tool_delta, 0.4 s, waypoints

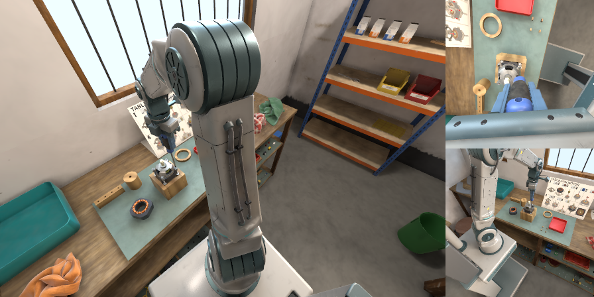R -203 484 477, 0 100 0, 87 0 -49, 31. Base. Camera 781, 0 73 68, 100 0 0

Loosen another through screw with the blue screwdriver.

R500499494500500469469 B500500500
